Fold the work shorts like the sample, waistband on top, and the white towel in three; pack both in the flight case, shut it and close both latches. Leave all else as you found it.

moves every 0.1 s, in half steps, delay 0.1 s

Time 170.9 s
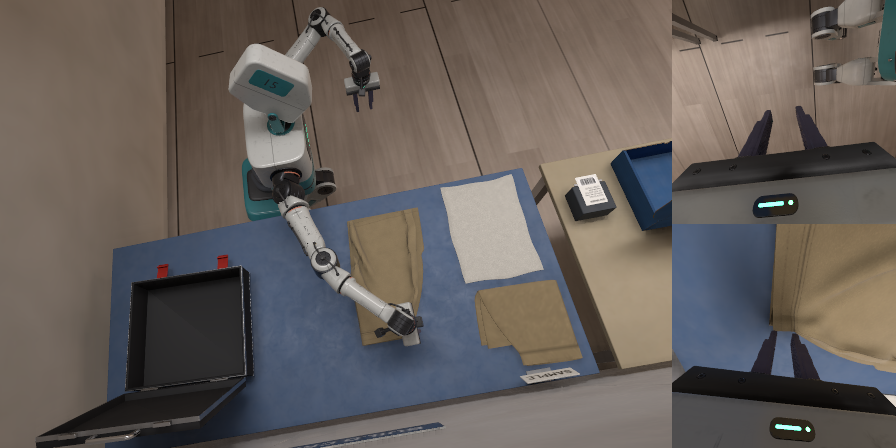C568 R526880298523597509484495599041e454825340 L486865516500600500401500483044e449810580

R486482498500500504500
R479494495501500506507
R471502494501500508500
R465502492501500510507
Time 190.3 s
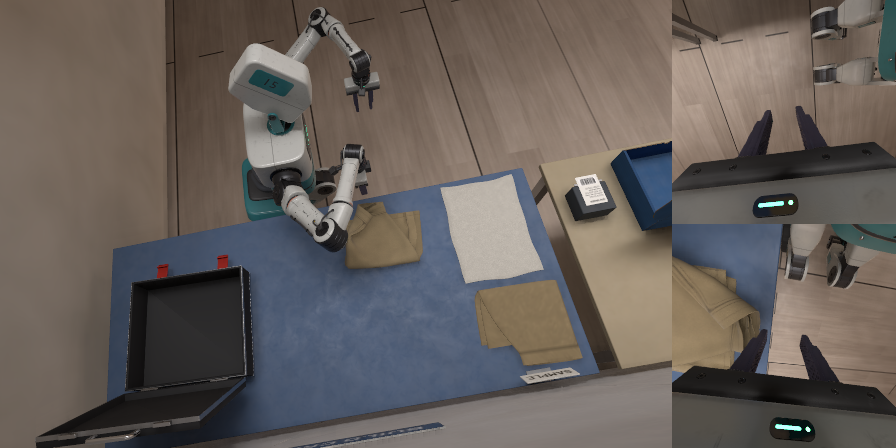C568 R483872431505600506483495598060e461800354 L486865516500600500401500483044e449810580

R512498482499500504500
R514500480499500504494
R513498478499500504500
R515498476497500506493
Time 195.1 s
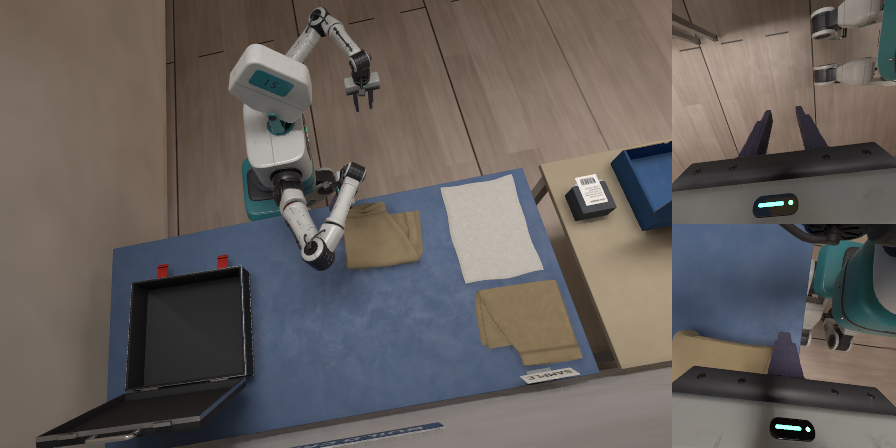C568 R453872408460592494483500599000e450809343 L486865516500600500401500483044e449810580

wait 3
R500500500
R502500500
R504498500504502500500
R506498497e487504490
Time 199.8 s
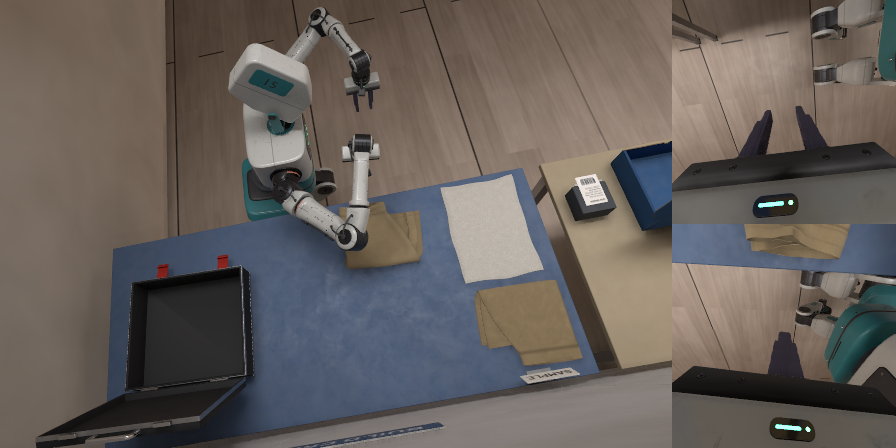C568 R481858449492596526401494489000e476817360 L486865516500600500401500483044e449810580

R506496501493492491500e500472512
R506498499493494491500
R506498499495496493500e499482508
R504498500496496497500
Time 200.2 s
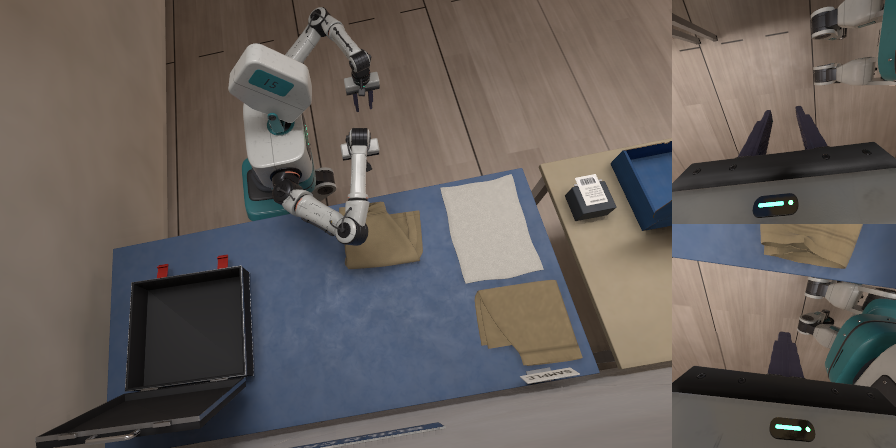C568 R482857449496598522401499485000e476812362 L486865516500600500401500483044e449811580

Re499488506
hold
R502500500500500498500
hold
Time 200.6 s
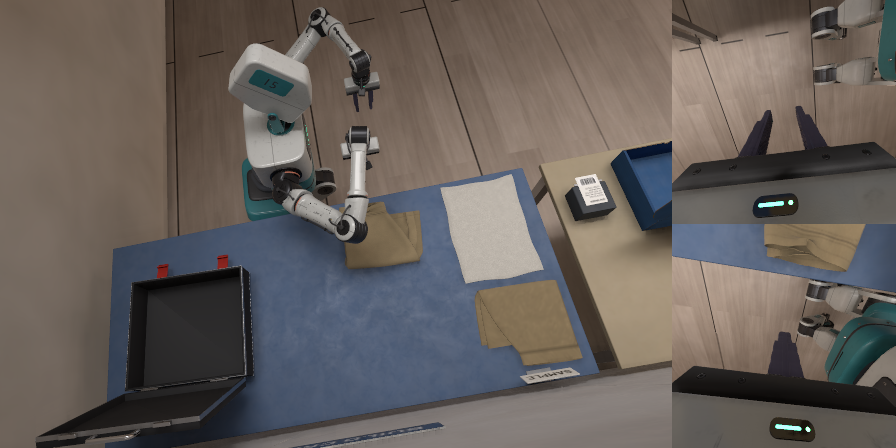C568 R482857449497598520401500484000e476810363 L486865516500600500401500483044e449811580

hold
hold
B503500500
B508500500
B514500501
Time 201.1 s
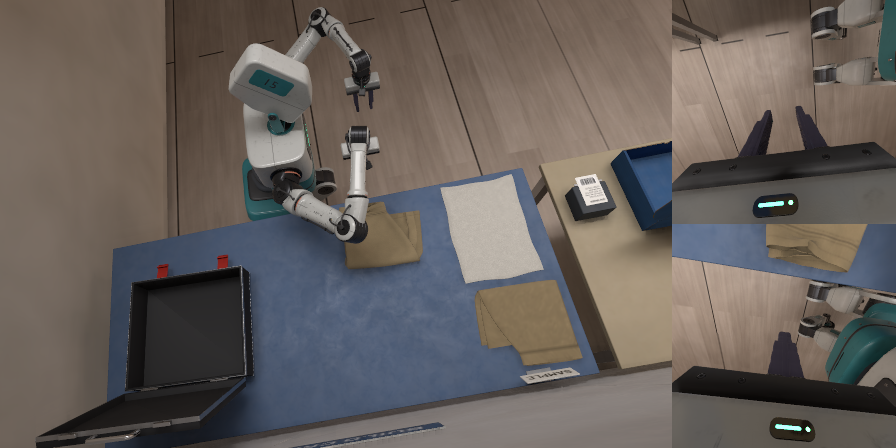C568 R485857449497598520401500484000e477810363 L488865516500600500401500483044e451811580

B520500502
B525500502
B531500501
R500500500 B537500502
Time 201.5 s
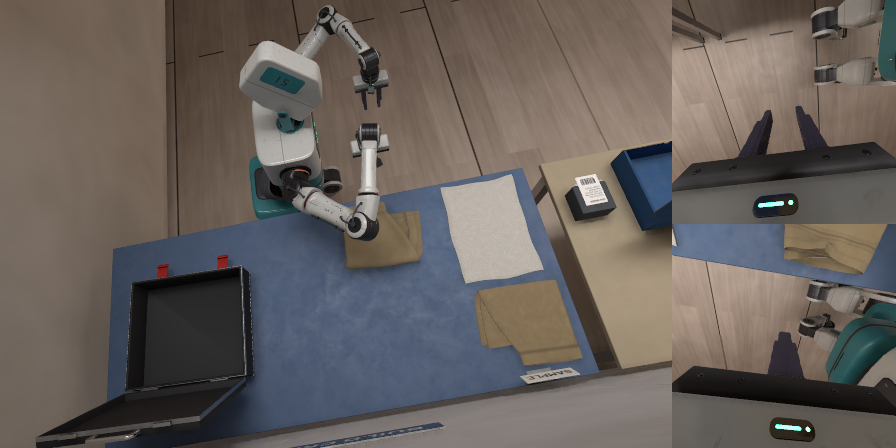C568 R497857451497598520401500483000e489810365 L500865519500600500402500483044e461811582

B542500503
B546500503
B550500503
B554500503
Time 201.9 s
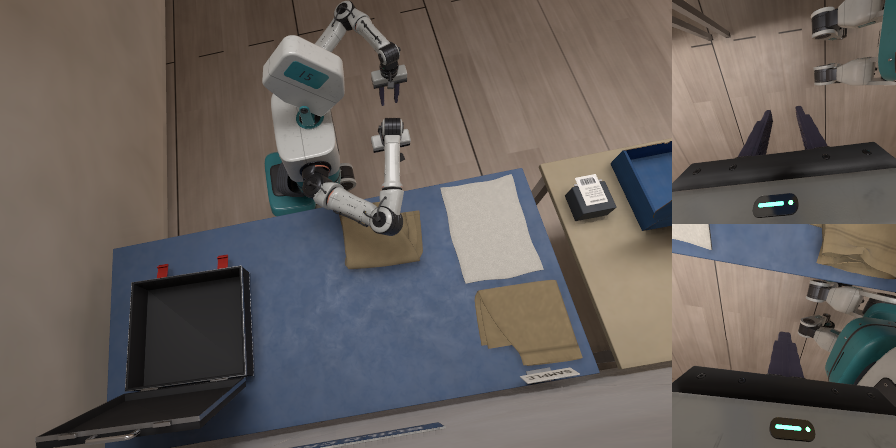C568 R515857455497598520402500482000e510810369 L518865523500600500402500482044e480811586

B558500503
B562500503
B564501504
B566501504
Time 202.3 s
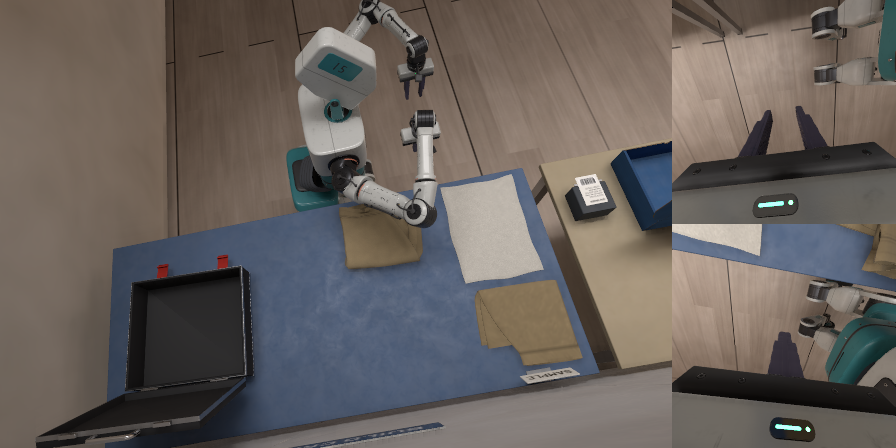C568 R542857461496598520402500481000e538810375 L544865529500600500402500481044e506811592

B569500504
B571500504
B571500504
B571500504
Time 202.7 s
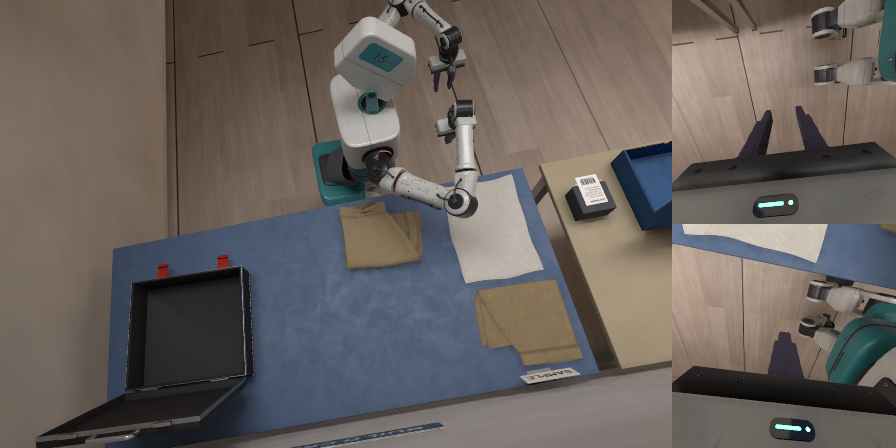C568 R573857469496598520402500480000e570810383 L574865536500600500402500480044e535811598

B571500505
B571501505
B570501504
B569500504
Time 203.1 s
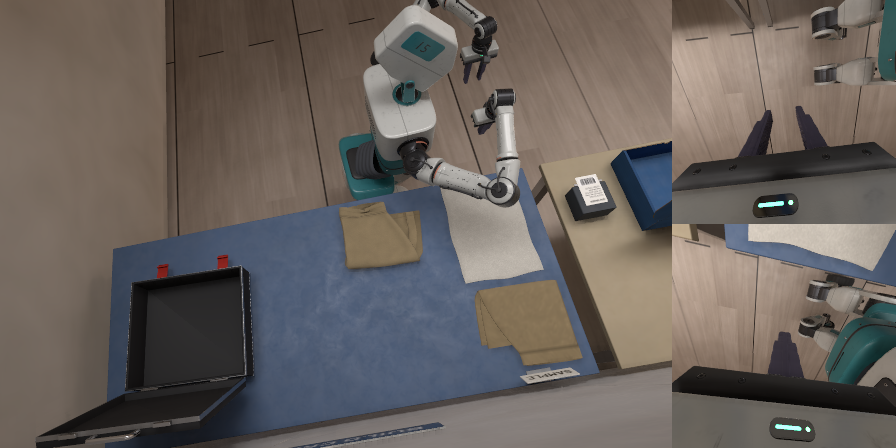C568 R604857477496598520402500479000e602810390 L605865544500600500402500478044e564811606

B567500504
B564500504
B561500503
B558500503
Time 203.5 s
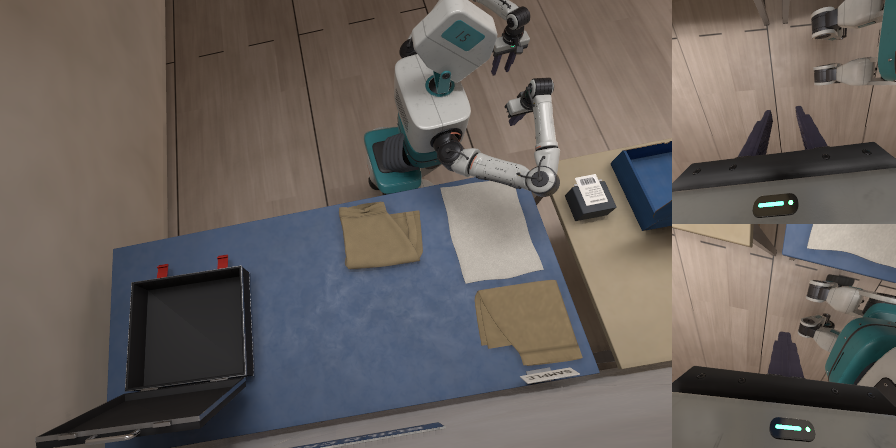C568 R633857484496598520403500478000e632810398 L632865551500600500403500477044e591811613

B554500503
B550500503
B546500503
B541500503
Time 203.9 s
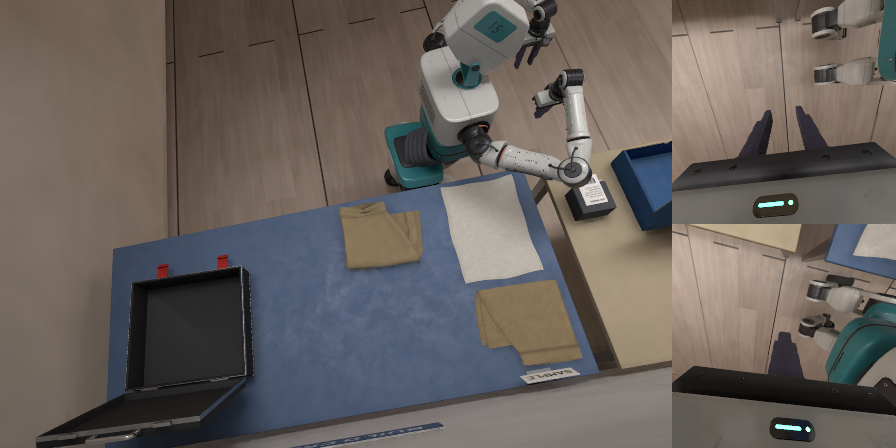C568 R657857490495598520403500477000e655810404 L656865558500600500403500476044e612811618

B535500502
B530500501
B525500501
B520501502
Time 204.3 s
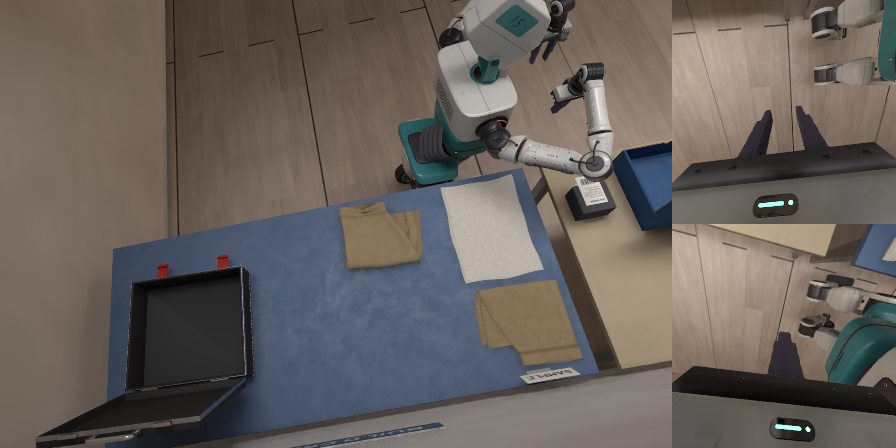C568 R669857493495598520403500476000e669810407 L667865561500600500403500476044e625811622

B514501501
B507500500
hold
B500500496
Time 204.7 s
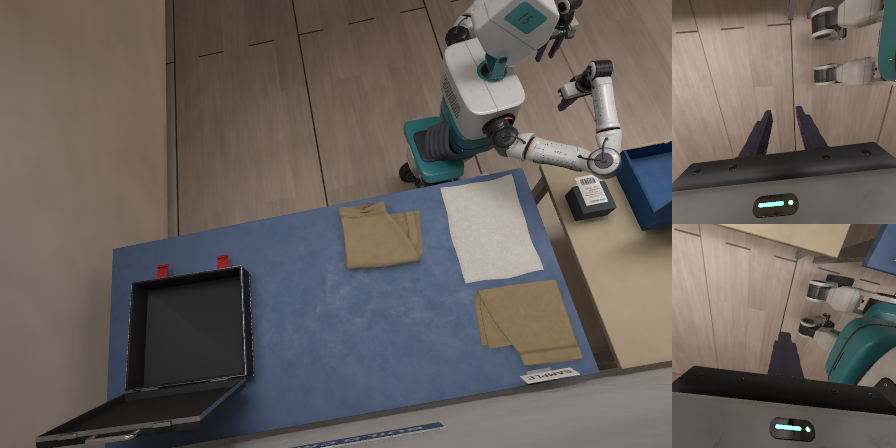C568 R672857495495598520403500476000e673810409 L671865562500600500403500475044e629811623

B500500489
B500500482
B500500476
B501500470
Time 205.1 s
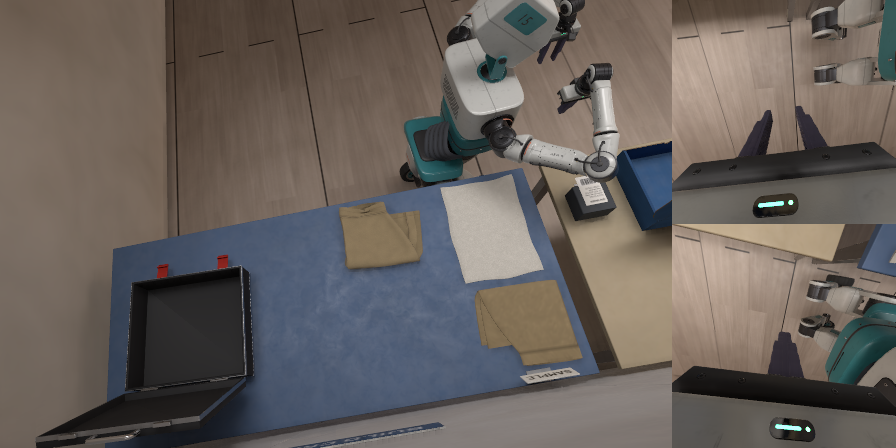C568 R671857489497598520402500482000e667810404 L674865557500600500402500482044e635811621

B501500464
L502500498 B500500459
R500500498 B500500453
B500500448
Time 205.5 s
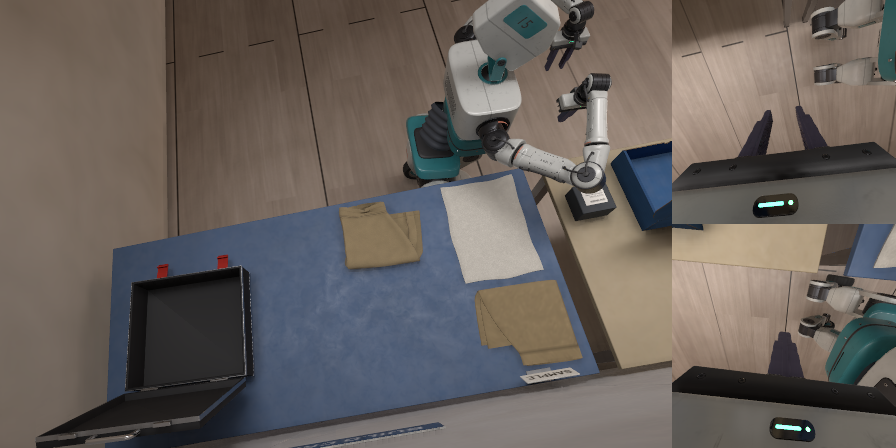C568 R669857478499598520400500496000e654810395 L681865544500600500400500495044e649811613

B500500443
B500500439
B500500435
B500500431
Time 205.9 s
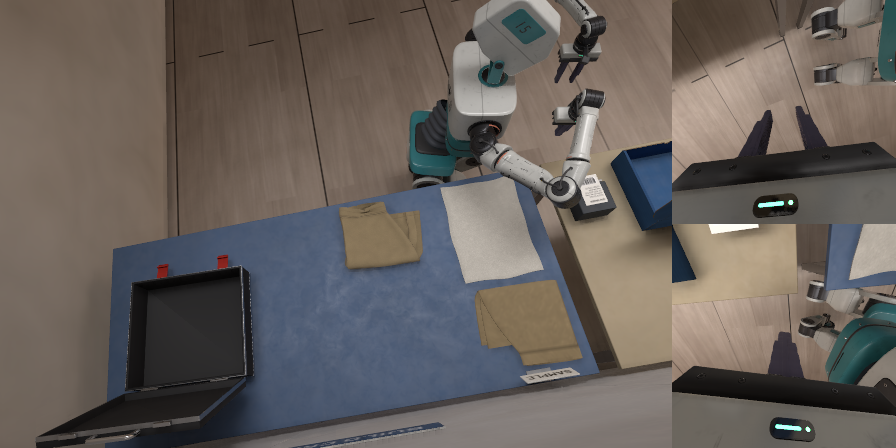C568 R663857464503598520401500513000e632811383 L686865527500600500401500512044e669811599

B500500427
B500500425
B500500423
R498500500 B500500420
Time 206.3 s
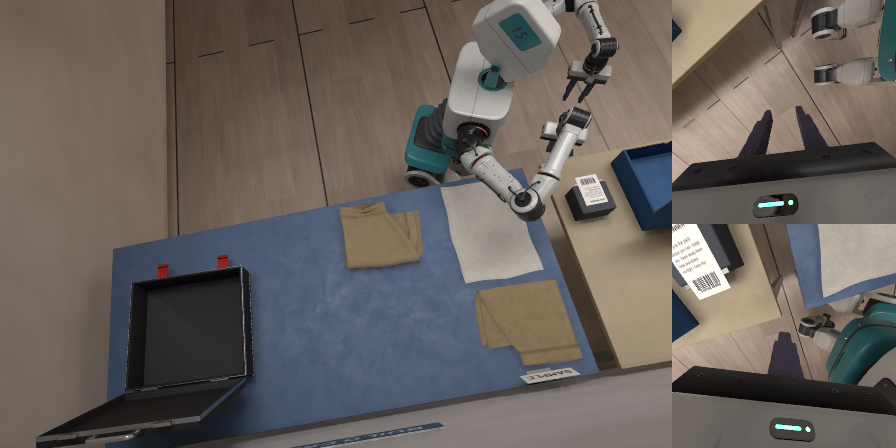C568 R651857447507598519406500535000e603811376 L688865503500600500406500535044e688811577

L500500498 B500500418
B500500418
B500500418
R500500500 B500500418
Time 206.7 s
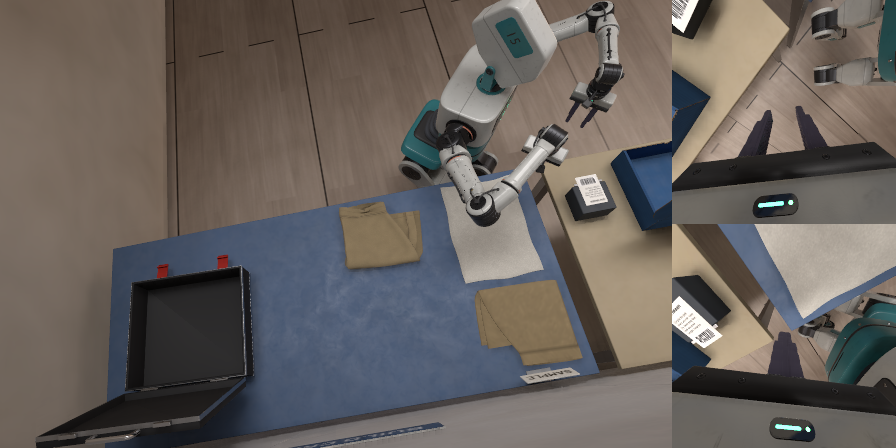C568 R634857432512598517418500558000e569811375 L685865477500600500418500557044e703811548

B500500418
B500500419
B500500421
B500500423
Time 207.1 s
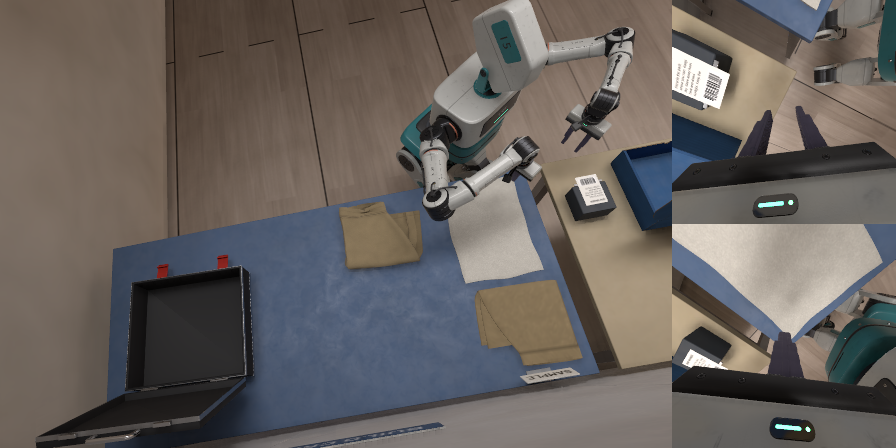C568 R612857421516598513438500578000e537811383 L673865450500600500437500578044e710811517

B500500425
B500500428
B500500431
B500500435
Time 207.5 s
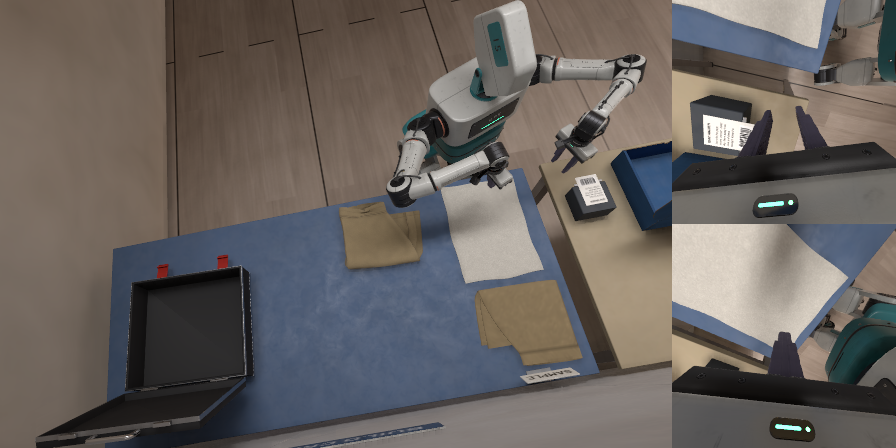C568 R595857417518598509454500589000e511811397 L660865434500600500454500589044e710811489

B500500439
B500500444
L502500502 B500500449
B500500454
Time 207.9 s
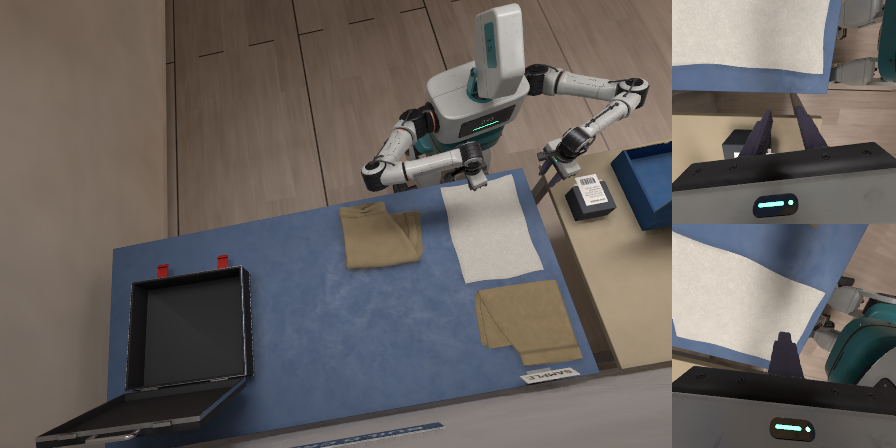C568 R578857417520598505472500596000e493811412 L645865421500600500472500596044e705811467

B500500460
B500500466
R502500500 B500500471
B500500477
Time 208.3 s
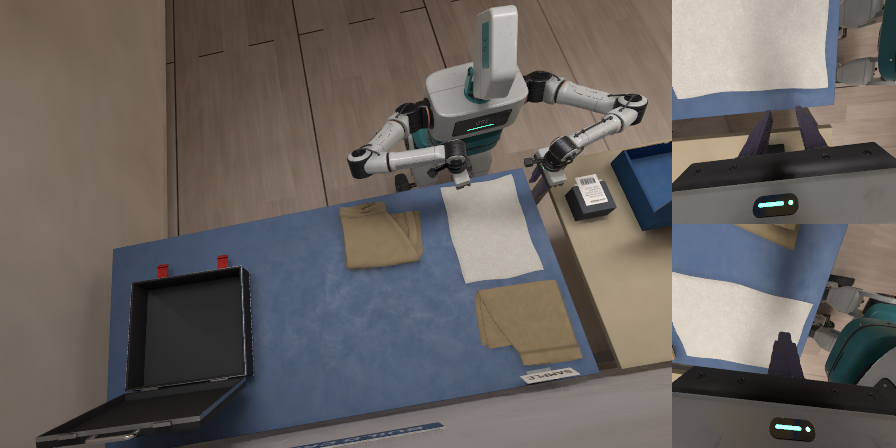C568 R570857418520598504482500598000e484811423 L637865416500600500481500598044e700811454

B500500483
L502500502 B500500490
hold
L500500500
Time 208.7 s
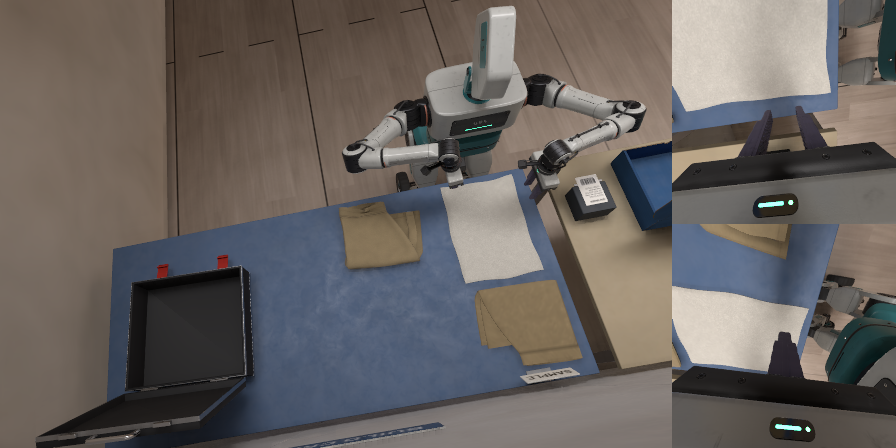C568 R567857419520598503485500599000e481811426 L634865414500600500484500599044e699811450

hold
hold
hold
R499508504500500500510 L495504511500500502500
R499516510 L491508521
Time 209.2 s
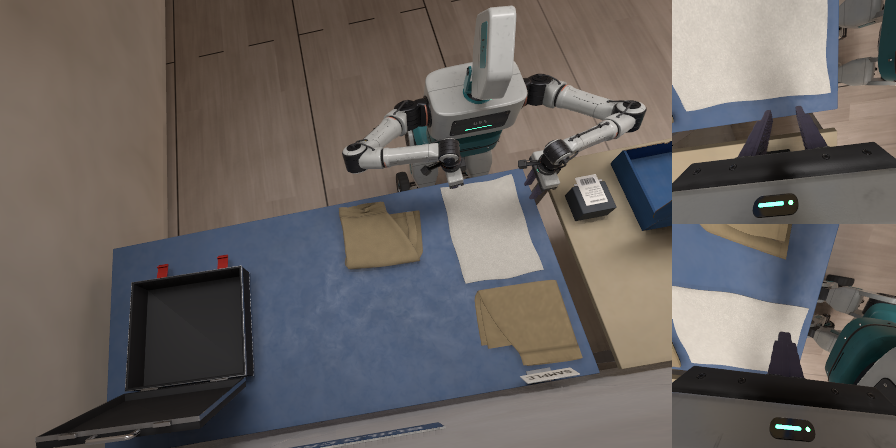C568 R567858419520598503485500599000e481811426 L634866416499600500484500599044e699811451

R498524514500500502500 L486510530499500504500
R498528514499500504518 L482512536499500506500
R498532516 L481518541499500506500
R498536518500498502508 L481522543499500506500
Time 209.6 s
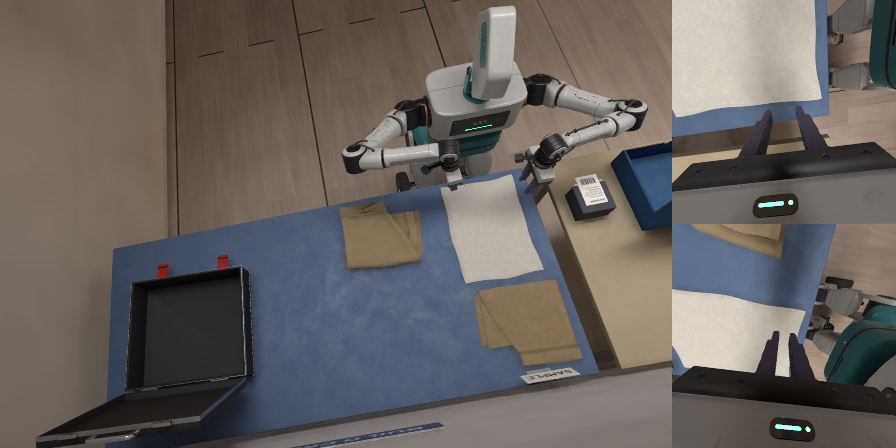C568 R567864422518598502485500599018e481812426 L630869423496600499484501599044e701812452

R498538516500498504500 L481522541501500508500
R500538516500500504509 L481524539501500508500
R500538514 L484526534501500508500
R498538512498498502507 L485526528499500508500e512508513
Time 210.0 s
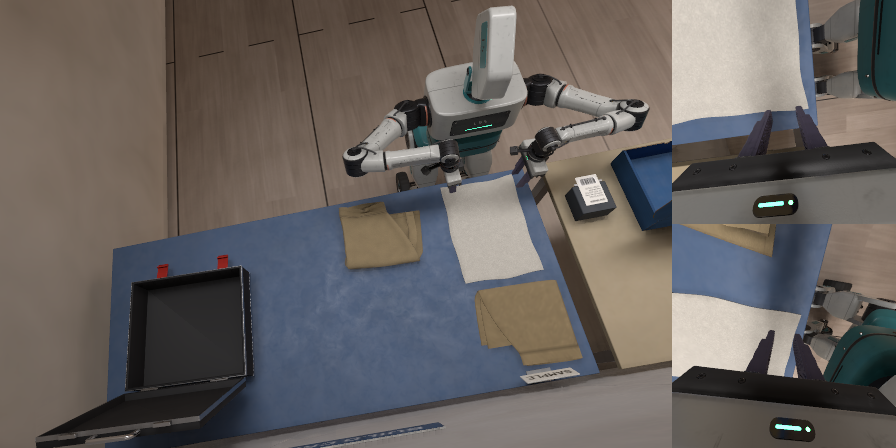C568 R566873426516599503484500599035e481815424 L627874431491600498484500599044e704815454

R499536510499498504500 L487528524499500508500
R499536510e505504495 L488528520499498506500
R501534508 L490530517
R501534506 L492532513
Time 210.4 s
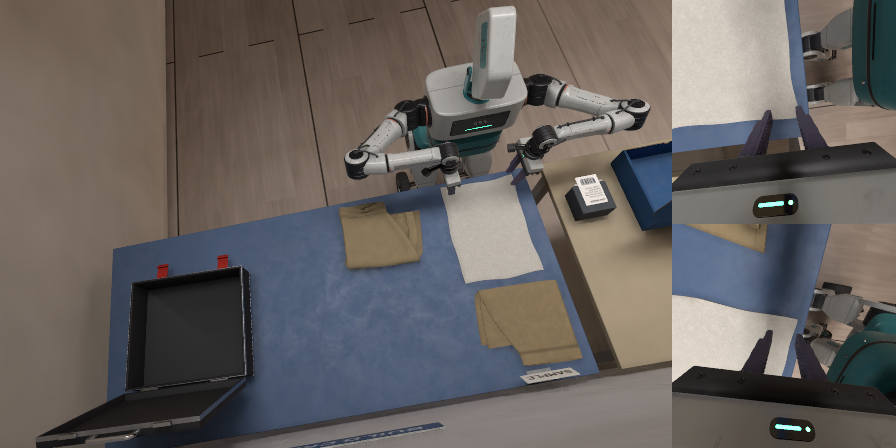C568 R566881428514599502483500599042e482817423 L624880436486599497483500599044e706817456

R500532504 L495534509
R500530502 L497532506
R500524500 L499526504
R500520500 L500520500
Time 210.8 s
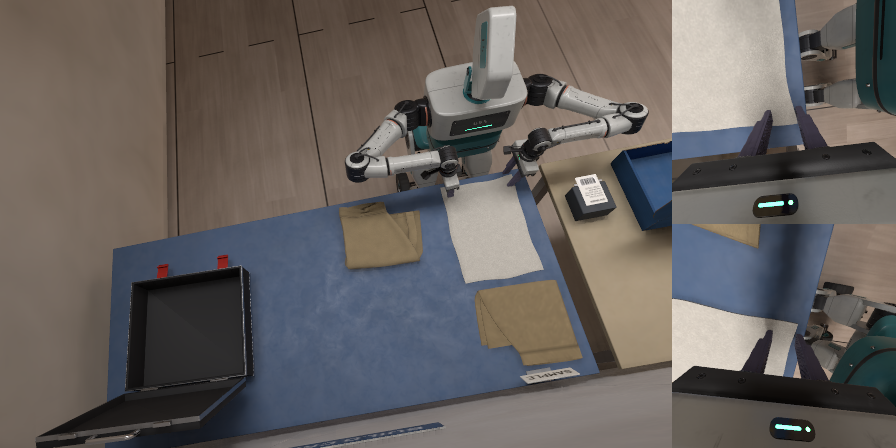C568 R566887429514599502483500599042e482820422 L623887438487599497483500599044e706821454

R500516500 L500514498
R500512500 L500512500
L500508500500500500497
R500506500
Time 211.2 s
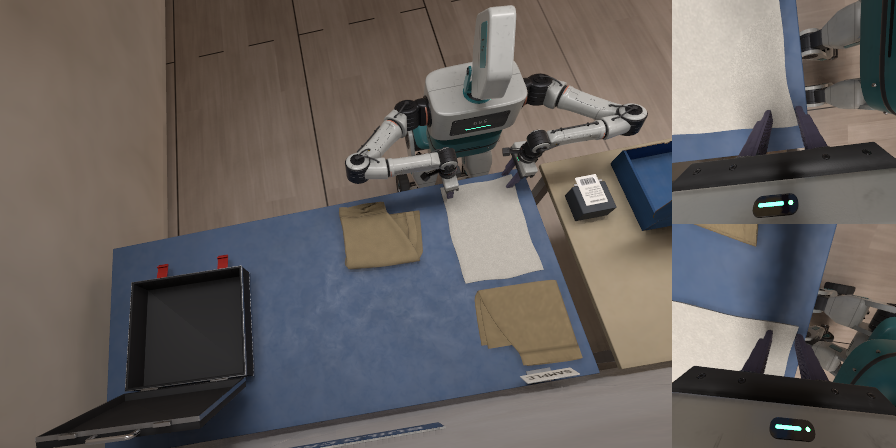C568 R566889429514599502483500599042e482821422 L623889437486599497483501599044e706822454

hold
L500506500502500500496
L500506500502500500490
hold
L502506502502500502509
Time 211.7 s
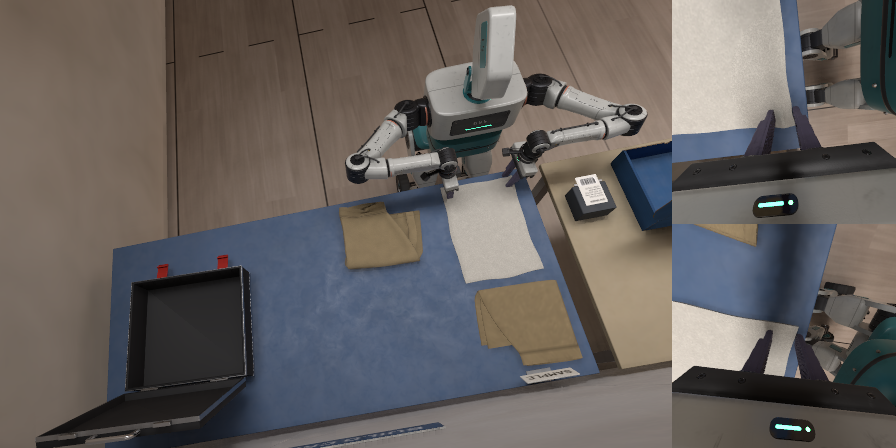C568 R566889429514599502483500599042e482821422 L623889437487599497483500599033e706822454

hold
hold
hold
R502506498500500500492 L502506500500500500490
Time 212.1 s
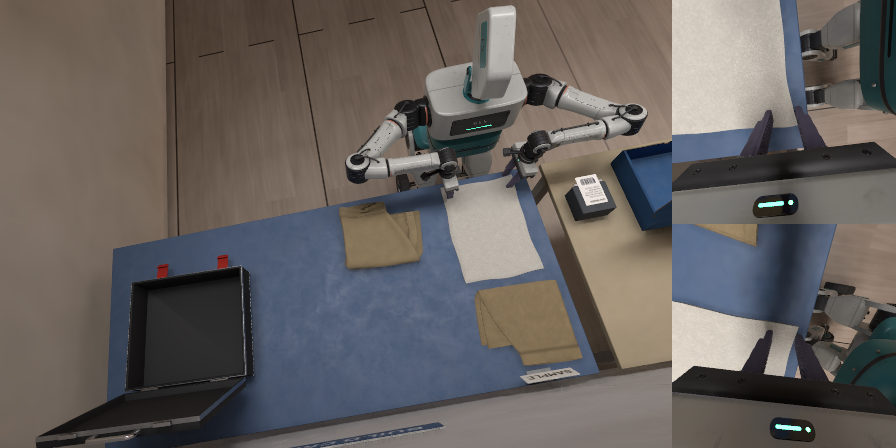C568 R566889429514599502483500599042e482821422 L623889437486599498483500599042e706822454

R501506496500500500490 L502506498500500500490
R501504492502500500490 L501506496502500500490
R501504492 L501504494
R501504492500500500490 L501504496502500500490
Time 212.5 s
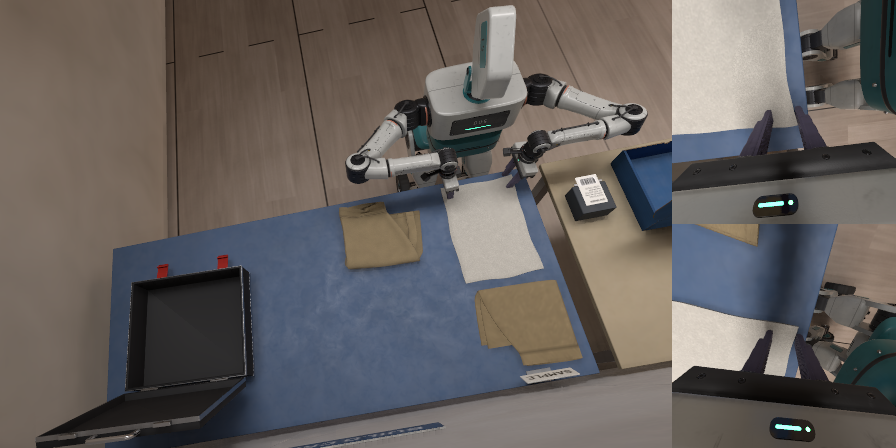C568 R567889427514599503483500599032e482821422 L623889436486599498483500599032e706822454

R501504494500500500490 L503506496500500500490
R501504492500500500490 L503506496500500500490
R501504492500500500490 L501504496500500500490
R501504492500500502490 L501506496
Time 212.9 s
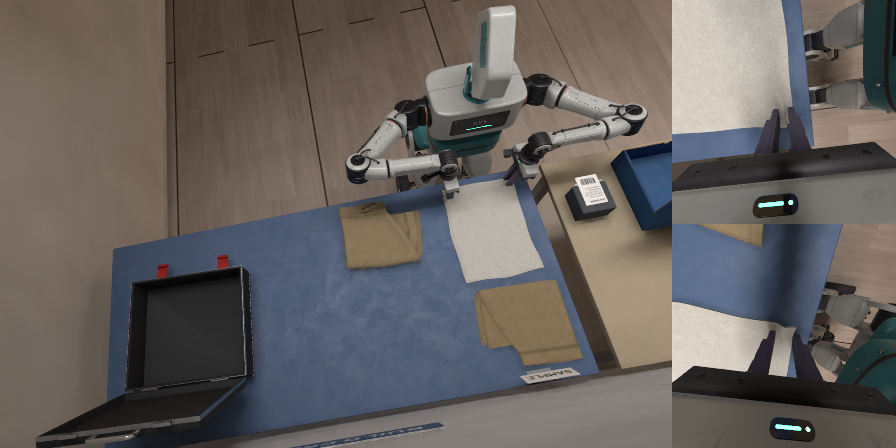C568 R567889426514599502484500599022e482821422 L624889435486599497483500599013e706822454

R501504492500500502490 L501506496502500498494
R501504490500500500490 L503504494502500498494
R501504492500500500494 L503504494
R501504494500500500494
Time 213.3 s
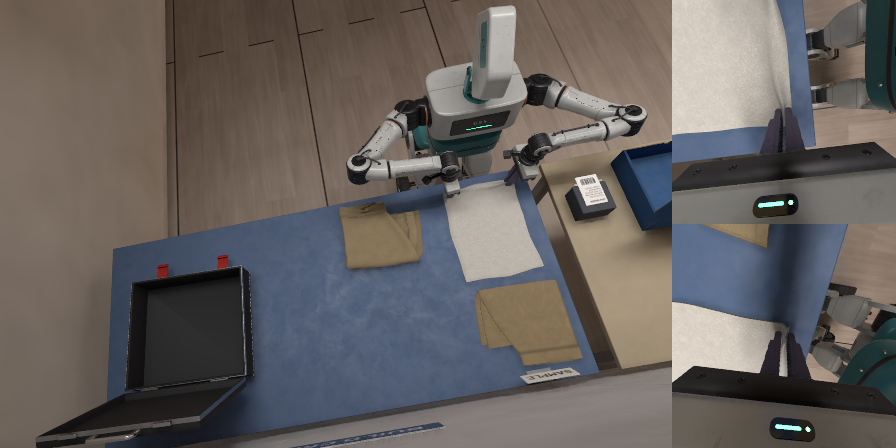C568 R567889425514599502483500599006e483821421 L624889434486599498483500599005e706822454

hold
L502506500500500500490
hold
R498504498500500500490
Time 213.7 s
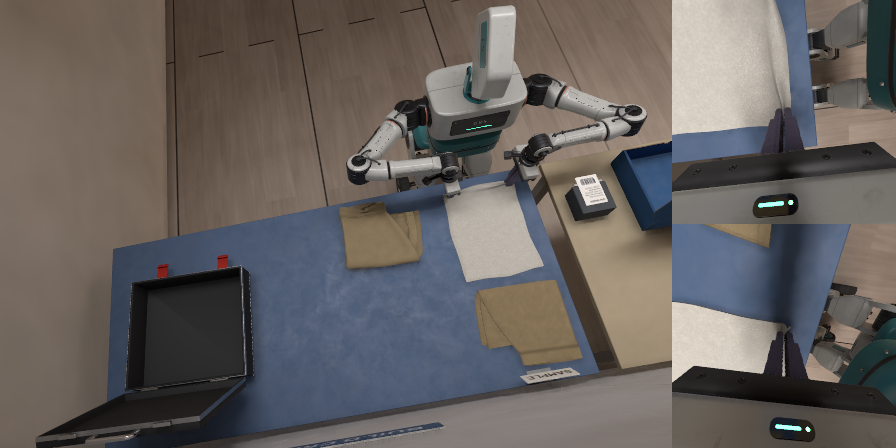C568 R567889424514599502483500599005e483821421 L624889434486599497483500599004e706822454

hold
hold
R500496498 L502498498
R500488496 L502488498
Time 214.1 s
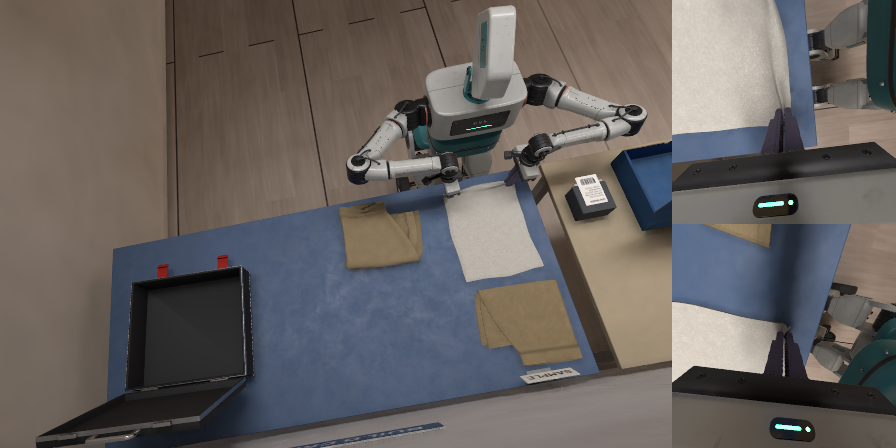C568 R567889424514599502483500599005e483821421 L624889434486599498483500599004e706822454

R499480494 L501480496
R499472494 L503474492
R501470490 L503470490502500500500
R502468486504500501500 L502468486504500500500
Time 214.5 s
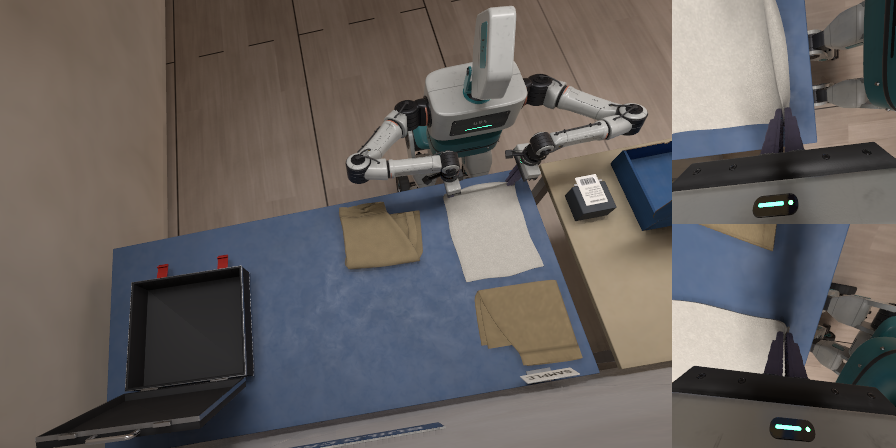C568 R567883423514599502483500599005e483819422 L624883432486599498483499599004e706820454

R504466481506500501500e510482499 L503466479506500501500e494482499
R505466475506500501500 L505466473506500501500
R506470469506500503500 L508468469506500501500
R506474465508500503500 L508472467508500501500
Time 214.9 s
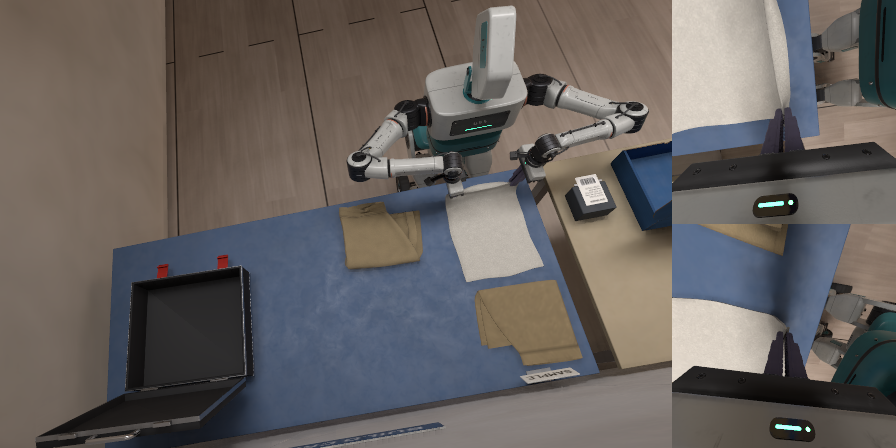C568 R568876418513599507483496599005e485816421 L625876428485599502484495599004e704817453

R507480463510500503500 L508480465510500501500
R505484461510500501500 L507484461510500501500
R507486459508500501500 L507486459510500503500
R507490457510500503500 L509490457510500503500
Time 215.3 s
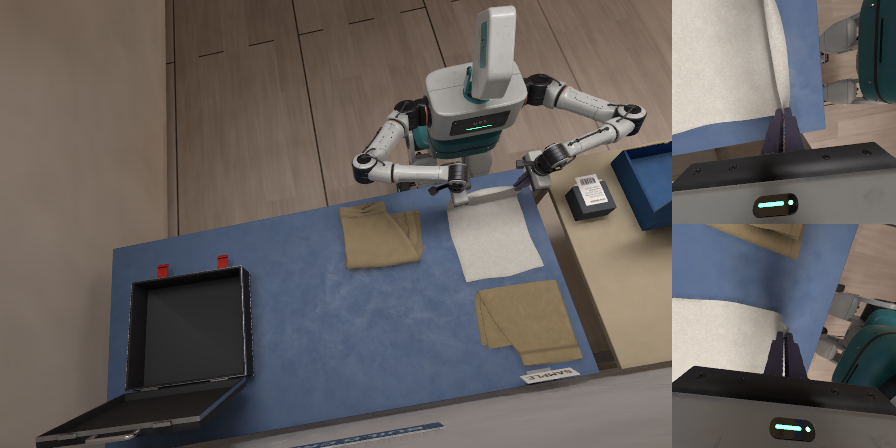C568 R570872410512598515484488598004e490816418 L626872419484598510484487598004e701817449

R507496457511500505500 L509496457510500501500
R507502457510500503500 L509502457510500501500
R507506457510500503500 L509506459510500501500
R507510459512500502500 L509510459512500500500e475504477
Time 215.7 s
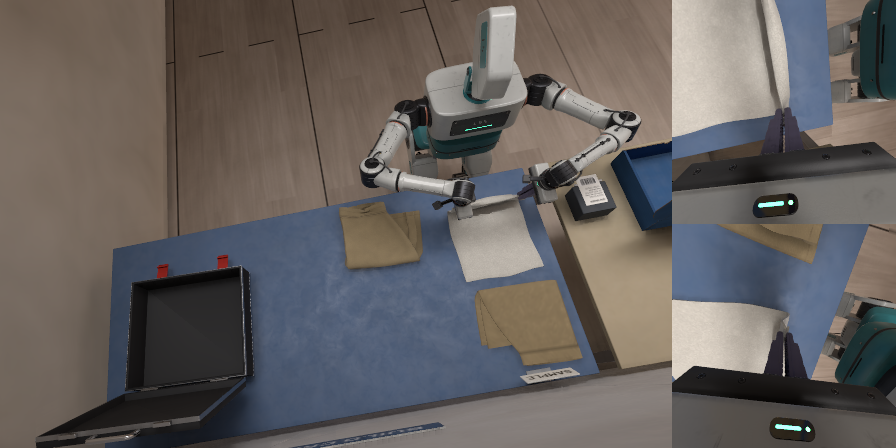C568 R571871399510596524484477596004e497818414 L628871408482596520484477596004e696819444

R507514461512500502500 L507514459512500502500e473504477
R505518461510500503500 L507516461510498503500
R506524465510500503500 L508522465510498501500
R506526467510500503500 L508528469510500501500
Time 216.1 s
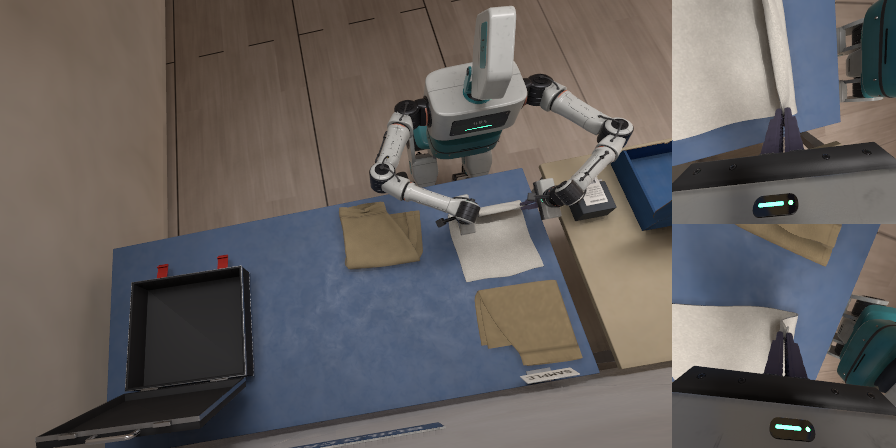C568 R573874391509594533484469594004e505821410 L630874401481594528484469594004e689821439

R505530473508500503500 L505530473510500501500
R501530480508500503500 L503528479508500501500
R500528486506500501500 L504528485506500501500
R501526490504500501500 L503526492506500499500
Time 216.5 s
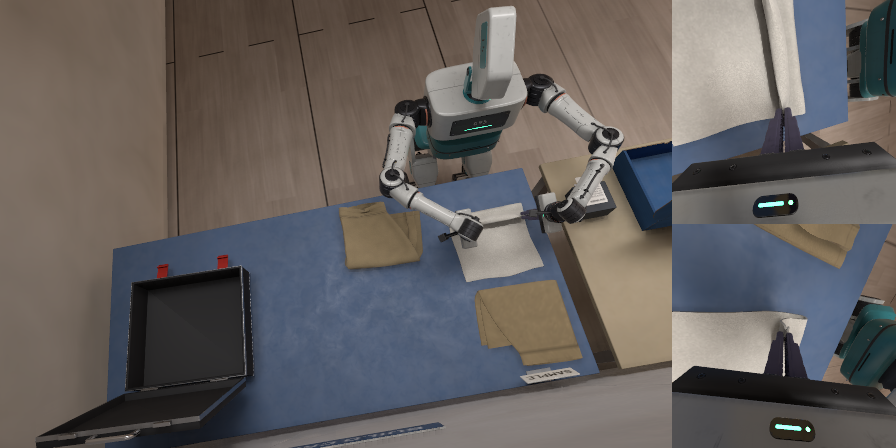C568 R573881386508591540485462591004e512825408 L630881395480592535485462591004e684826435

R501522494502500502500 L501522496504500500500
R500518496502500502500 L501518496502500500500
R500510498 L502510498
hold
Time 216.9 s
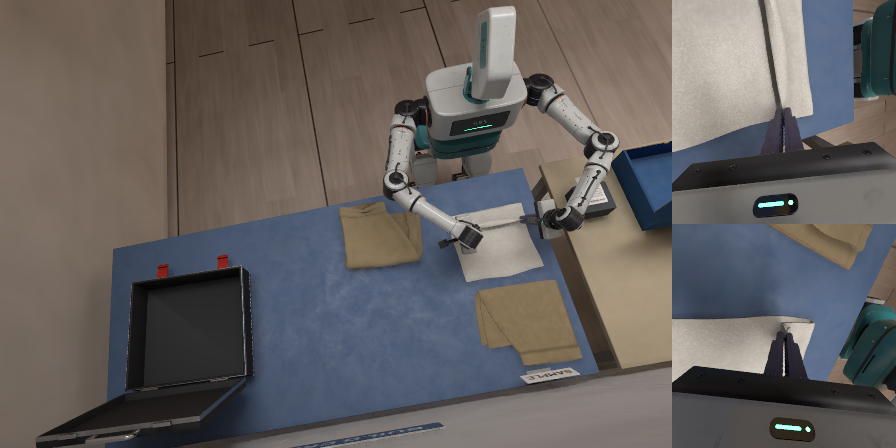C568 R574885385507591542485460590004e513827407 L631885394480591537485459590004e683828433

hold
L502502500
hold
R500506498494500499500e488490503 L500506498494500499500
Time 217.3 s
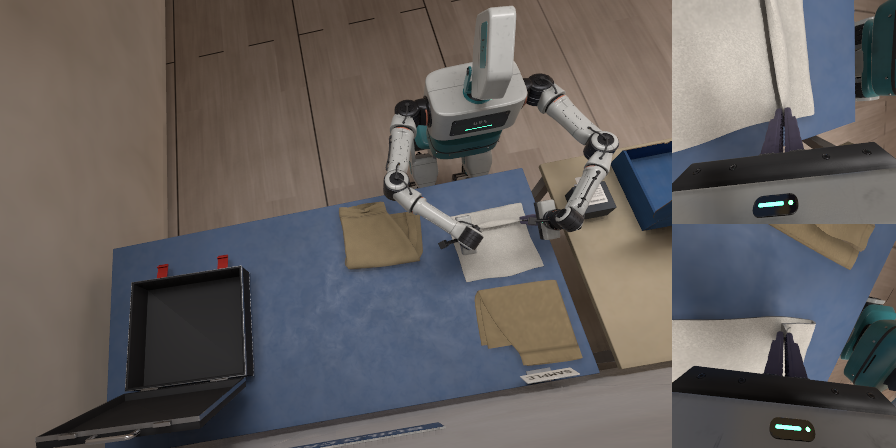C568 R574885384507591541485460591004e513827407 L631886394480591537485460590004e683828434

R500510496486500498510 L500510496486500498510
R501508494479500497500 L501508494479500497500
R503508490477500495521 L503506490477500497521
R504506487477500495500 L500504488477500497500
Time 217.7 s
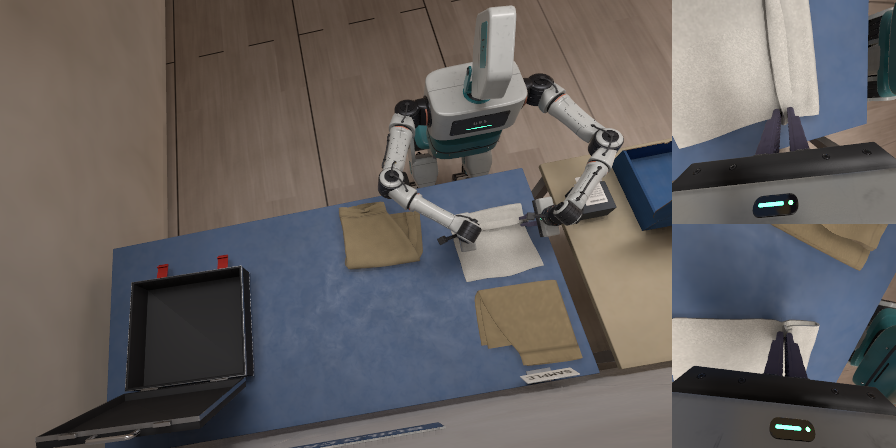C568 R574887383509595528484473595025e507825409 L631887392482595524484473595025e688827437

R504504485479500497509 L500502486479500497509e516486512
R504502483481500496500 L502502484481500496500
R504502481481500496508 L504502483481500496508
R504500481481500496500 L504502483483500496500
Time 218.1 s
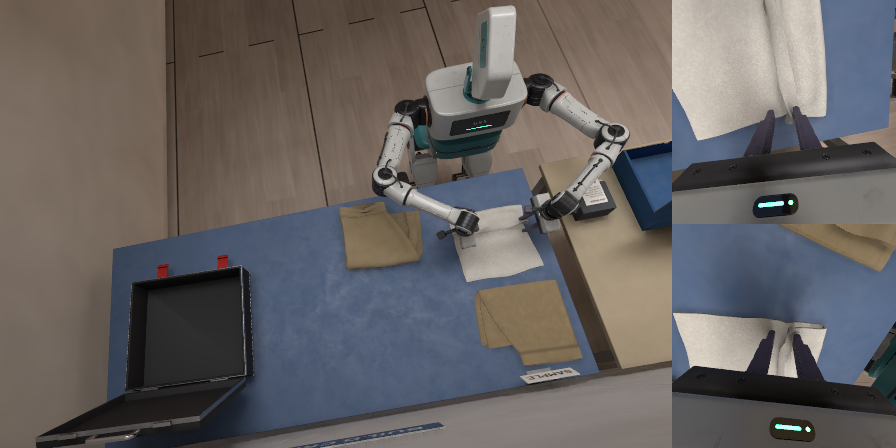C568 R575888379512598513484489598042e503824410 L631888389484598509484489598042e692825439

R504500483484500498500 L504500481484500498500
R504502481488500498500 L503500479488500498500
R503502477492500497500 L503500479492500497500
R503502475494500499500 L503502477492500499500
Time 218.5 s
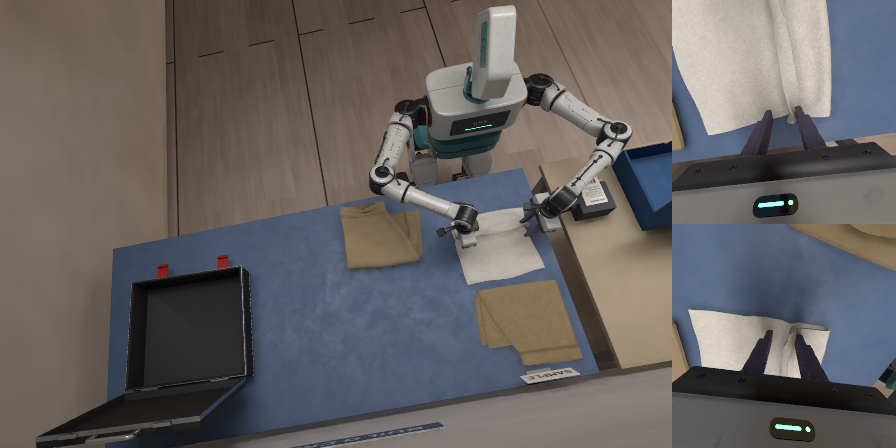C568 R575887375514599504484499599042e501823411 L632887385486599499483498599042e692824440

R505502475492500499500 L505502475492500499500
R505502475 L505500475494500499500
R503502475496500499500 L503500473
R505502475 L505502473498500500500
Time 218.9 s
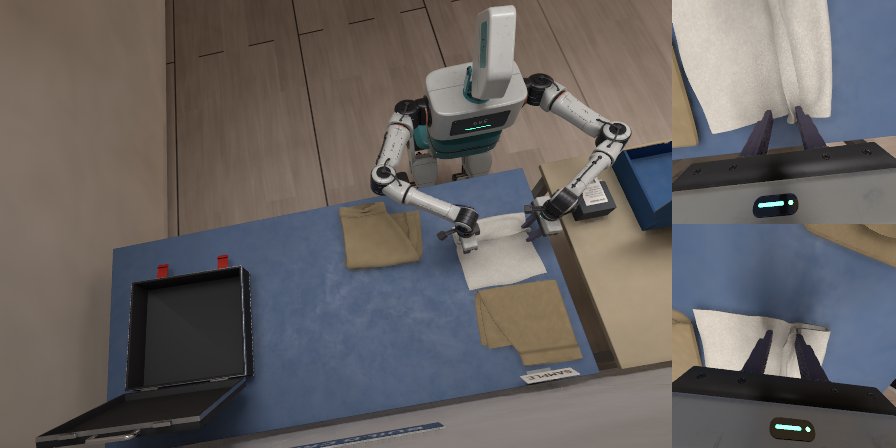C568 R576887370514599500484503599042e503823410 L633887379487599495483503599042e691825439

R505502473 L505502473
R506500471 L506500471
R504498471 L504496471
R506488471 L504488469
